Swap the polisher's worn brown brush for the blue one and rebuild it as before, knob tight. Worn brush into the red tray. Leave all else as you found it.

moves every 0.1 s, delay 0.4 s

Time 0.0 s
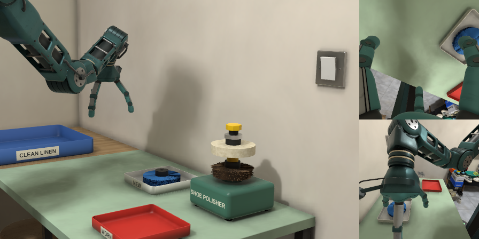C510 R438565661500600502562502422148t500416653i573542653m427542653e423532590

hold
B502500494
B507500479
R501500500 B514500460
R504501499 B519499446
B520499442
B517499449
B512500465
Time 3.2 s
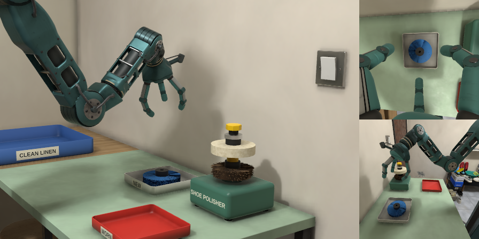C510 R490556629525591533506532406085t500444653i542524653m458524653e438550559

R517496480510513495500t500506499i490494498m510494498
R518496480507513497500t500502500i499499500m501499500
R519496479504513500500t500503499i498499499m502499499
R520496479500512506500t500503500i504502500m496502500
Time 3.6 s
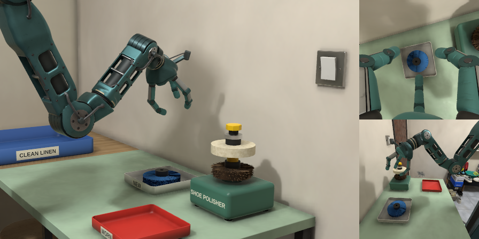C510 R497554621539583541491548413067t500455653i535520653m465520653e432555550

R522496478496511511500t500502500
R524496478494511513500
R524497478493511513500
R523497478493511513500
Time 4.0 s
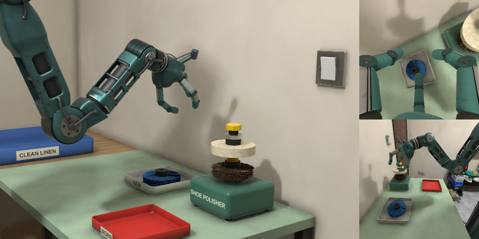C510 R505552612545580538475553419059t500460652i532518652m468518652e432556547

R523498478493511514500
R523499478493511514500
R524500478493510513500
R524501478494510513500
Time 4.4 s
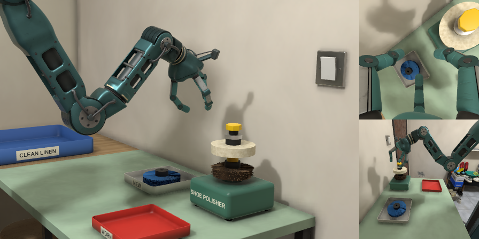C510 R515551603534591524453539420062t500460652i534520652m466520652e445550551

R525501478494511513500
R524502479494510512500
R521502481494509511500
R516502485496507509500
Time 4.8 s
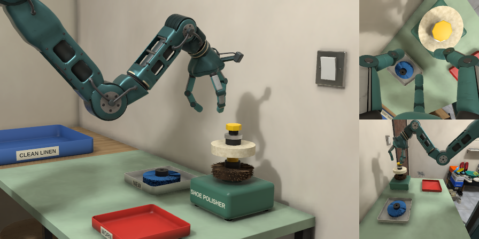C510 R525551593518598511436520426062t500460652i534520652m466520652e457541553

R511501491497505506500
R505501495
hold
R500500500
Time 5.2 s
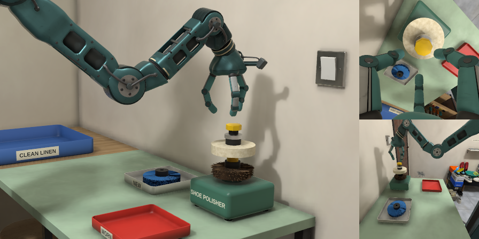C510 R533552586502600502425503434062t500460652i534520652m466520652e467531553

hold
Rt500503500i498499500m502499500
R500505500500501500500t500505500i496498500m504498500
R500512500500502500500t500505500
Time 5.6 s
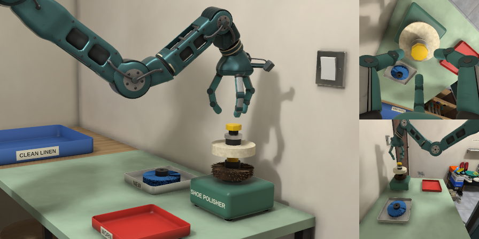C510 R535552584500600500423500436062t500460652i534520652m466520652e469530553

R500519499500503500500t500501500i499500500m501500500
R501521499500503500500t500506498i493496498m507496498
R501519499500503500500t500502500i499499500m501499500
R501514499500502500500t500507501i495497501m505497501
R501508500t500508501i493496501m507496501
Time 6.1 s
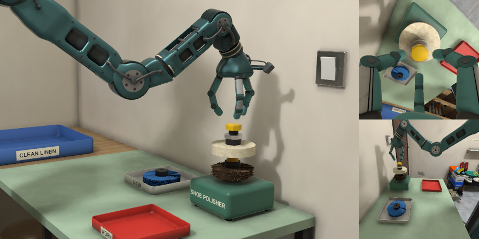C510 R535556584500600500422500437054t500465652i531518652m469518652e467531553

Rt500509497i487493496m513493496
Rt500519491i475485487m525485487
Rt500526486i468481479m531482480
hold
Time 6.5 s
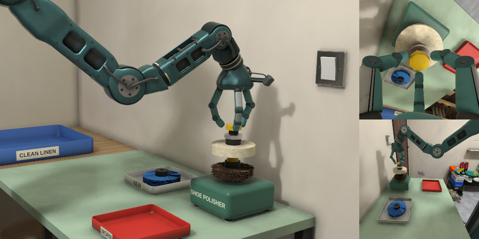C510 R535563584500600500420500440045t500470653i527516652m473516652e466533552

Rt500524488
Rt500518491i475485486m523487487
Rt500516493i478487488m520488489
R499497500
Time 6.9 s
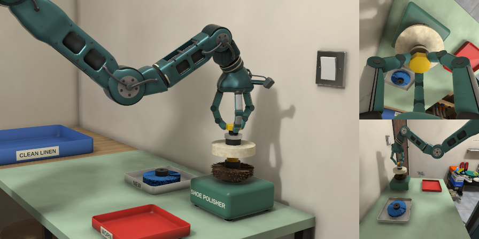C510 R536563584500600500420500440035t500475651i523513651m478513651e466534552

Rt500519492i475485486m523486487
Rt500522490i472483483m526485484
Rt500521490i473484484m525485485
Rt500518492i476485487m522487488
Rt500520490i473484484m525486485
R499497500500489500500t500524488i469481480m529483482
R499497499500470500500i469481480
R499496499500456500500i469481480
R499496499500450500500i469481480
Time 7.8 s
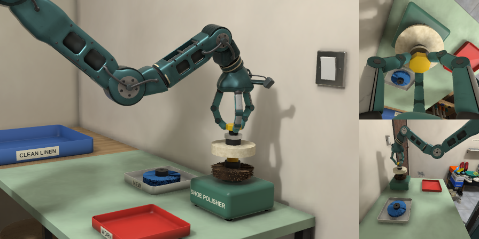C510 R535563584500600500420500440035t500475651i523513651m478512651e465534552

R499496499500449500500
R499496499501449500500
R499496500501450500500i469481480m529483481
R500496500501452500500i469481480
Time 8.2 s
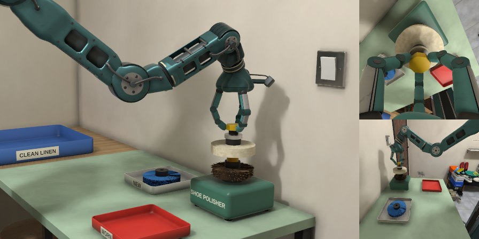C510 R535563584500600499463499407034t500475651i523513651m479512651e470530550

R499496500501463500500t500512495i483489492m516491492
R499496500500482500500t500499500i500500501m501500500
Ri501500500m499500500
Rt500499500i501501500m499501500
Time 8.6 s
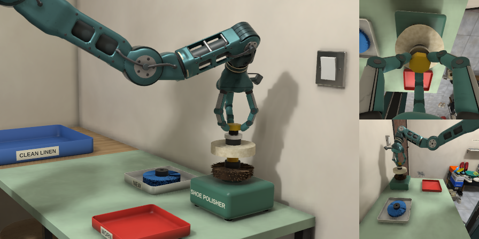C510 R535563584500600500533500405034t500475651i523513651m478512651e478518550

R500499500500510500500t500498500i501501499m499501499
R500501500500528500500i501501499m498501499
R500502499500542500500t500497500i502501500m497502500
R499501499500549500500i502501500
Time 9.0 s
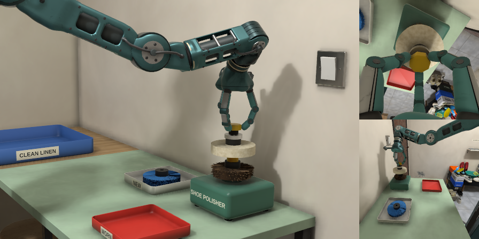C510 R535562584500600500547500412039t500473652i525515652m476514652e481513551

R499500500500550500500t500497500i502501500m497502500
R499500501500551500500t500497501m498501501
R499501501500551500500t500497501i502501501m498501501
R499501501500550500500
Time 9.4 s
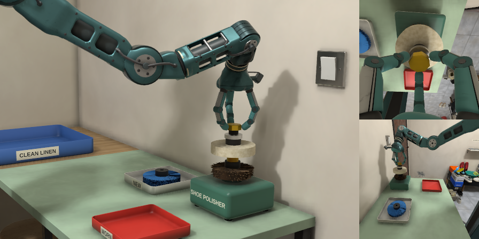C510 R535562584500600500497500400044t500470652i527515652m474515651e474524549

R500500500500539500500t500505500i497498500m504498500
R500500500500519500500
R500500500500505500500t500505500i495497500
Rt500504500i496498500m504498500
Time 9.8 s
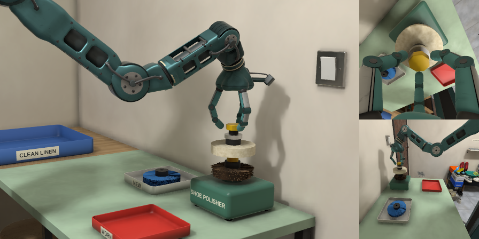C510 R535562584500600500431500427050t500467653i529517652m471517652e467533551

R499500500499490500500t500501500i499500500m501500500
R499500500499471500500t500510496i489494495m511494495
R499500500500455500500t500518492i479488489m520488490
R500500500501449500500t500520491i477487488m521488489
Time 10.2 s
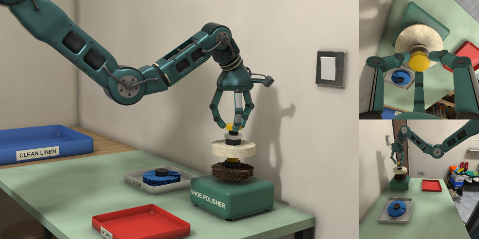C510 R535562584500600500420500440040t500472653i525514652m476514652e466533552

R500499500501449500500t500521491i476486487m522487488
R500499500500449500500
R500499500500450500500
R500499501500451500500
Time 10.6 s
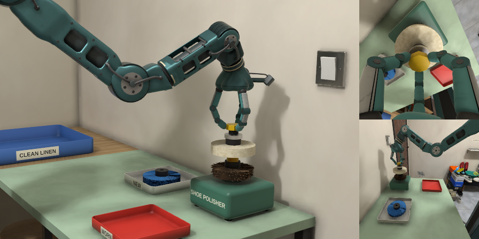C510 R535562584500600500462500407035t500474652i523513651m479512651e470530550

R499499501500463500500t500510496i488493495m511493495
R499499501500482500500t500499500i499500500m501500500
R499499501500495500500i501500500m499500500
Rt500499500i501501500m499501500
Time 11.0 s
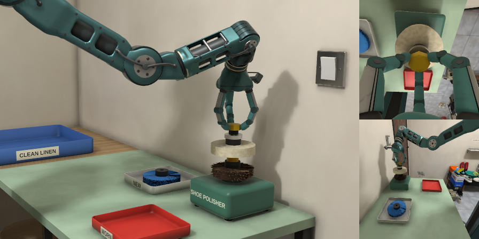C510 R535562584500600500532500405035t500474652i523513651m479512651e478518550

R500500501500510500500t500498500i501501500m499501500
R501500500500528500500t500497500i501501500m498501500
R500501499500543500500t500495500i503502500m496503500
R500500499500550500500t500496500m495503500
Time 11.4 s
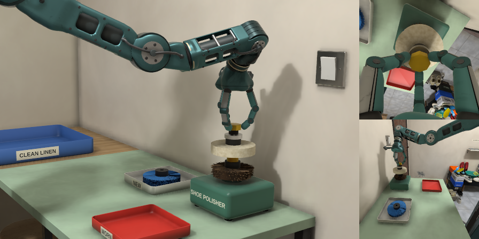C510 R535562584500600500548500412039t500472652i526515652m477513651e480513551

R499500500500551500500m496502501
R499500501500551500500
R499500501500551500500t500499500
R500500501500550500500
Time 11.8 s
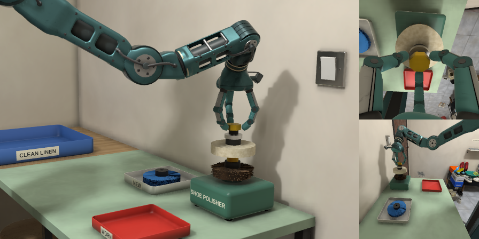C510 R535562584500600500498500400047t500468652i528516652m473516651e474524549

R500500501500539499500t500504500i496498500m504498500
R500500500500519499500
Rt500504500i496498500m504498500
Rt500504500i496498500m504498500
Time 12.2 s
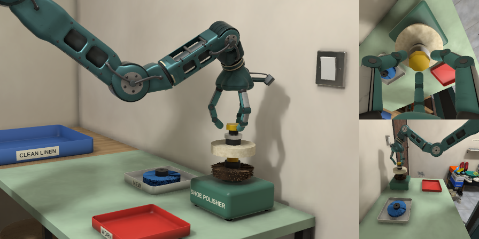C510 R535562584499600500431500427051t500466652i529517652m471517652e467532551

Rt500500501i499500500m501500500
Rt500508497i490494496m510494496
Rt500518492i478487488m522487488
Rt500520491i476486487m524486487
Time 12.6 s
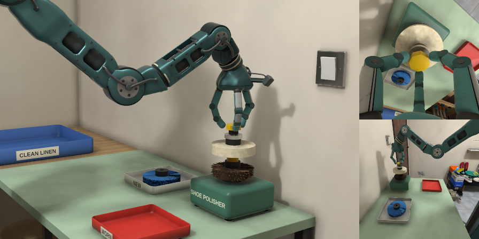C510 R535562584500600500420501440041t500471652i525514652m475514652e466534552

Rt500518493i478488489m521488489
R499500501t500519492i476486487m523487487
Rt500522490i474485485m526485485
hold
Ri473484484
hold
R500500500500497501500t500521490i474485485m525486485
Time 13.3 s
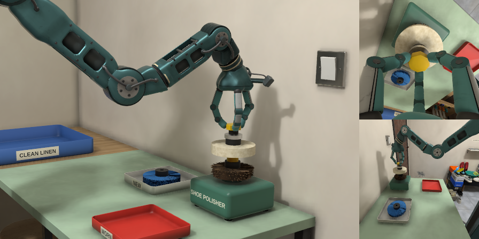C510 R535562584500600500420500440034t500474651i522513651m479512651e465534552

R500501500500480501500
R499501500500462500500
R499501500500452500500
R500501501500450500500
R500501501500449500500t500522490i473484484m526485485
R499501501500450500500
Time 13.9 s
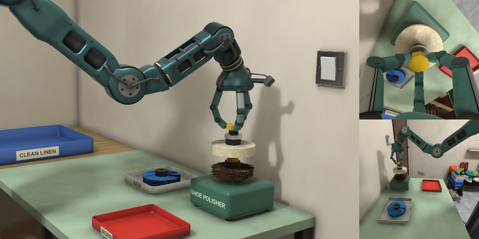C510 R535562584500600500439500421034t500474651i522513651m479512651e468532551

R500501501500451501500
R499501501500455501500t500516493i479487489m520489489
R499501501500472500500t500506498i492495497m507496497
Rt500499500i501500500m500500501
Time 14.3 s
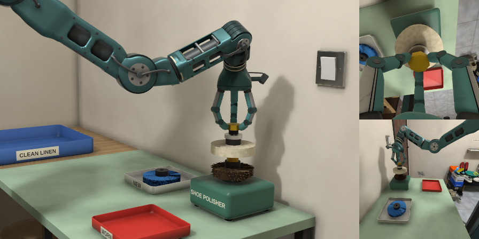C510 R535562584501600500507500400034t500474651i522513651m479512651e475523549

R499501501500498500500t500499500m499500500
R499502501500503500500t500498500i501501500m499501500
R500502501499519500500t500497500i501500500m499501500
R501501500499537500500t500497500i502501500m497502500
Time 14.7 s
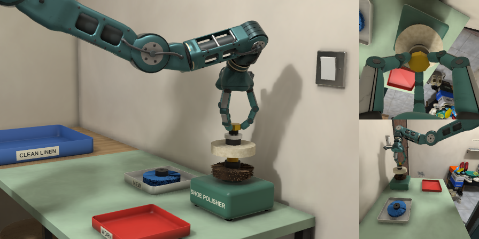C510 R535562584500600500547500412037t500473652i523514651m478513651e480514550

R500500500500547500500
R499499500500550500500m498501499
R499500500500551500500t500498500i501501500m498501500
R500500500500551500500t500498501i502501501m497501501
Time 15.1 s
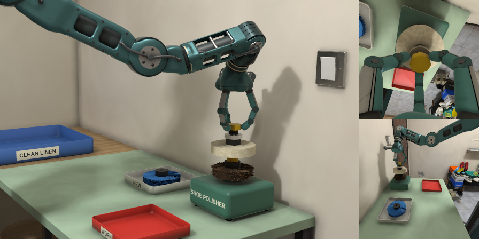C510 R535563584500600499524499403042t500470651i526515652m475514652e477519550

R500500500500551500500t500498501
R500500501500547499500t500501501i498499501m501500501
R500500501500529499500t500504500i496497500m504498500
R500500500500511500500t500505500i495497500
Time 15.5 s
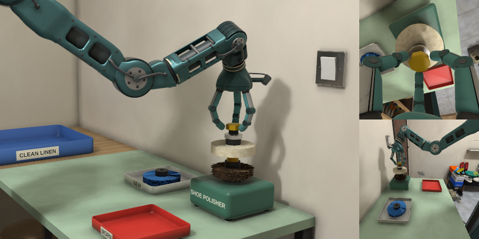C510 R535563584500600500454500411047t500468652i528516652m473516652e469530550

Rt500505500i495497500m504497500
R500500500500497500500t500504498i493496497m506497498
R499500500500480500500t500514494i481489491m517490492
R499500500500462500500t500515494i480489490m518490491
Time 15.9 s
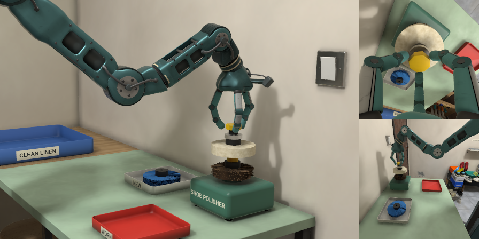C510 R535562584500600500420500440042t500471652i525515653m475515652e465534552

R500500500500452500500i482489491m515491493
R500499500500449500500t500516493i479488489m517490491
R500499500500448500500t500518492i477486487m520489489
R500499501500449500500t500519491i475485485m522487488
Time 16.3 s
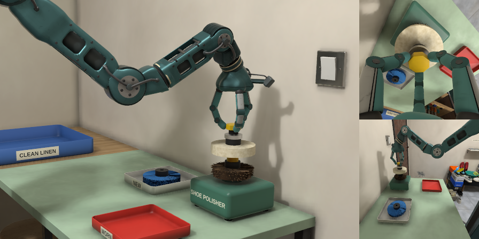C510 R535563584500600500438500421036t500473652i523513652m479512651e467532551

R500499501500451500500t500520491i474484485m523487487
R500499501500455500500t500515494i479488490m518490491
R499499501501472500500t500505498i493496497m506496497
Rt500499500i501500500m499500500
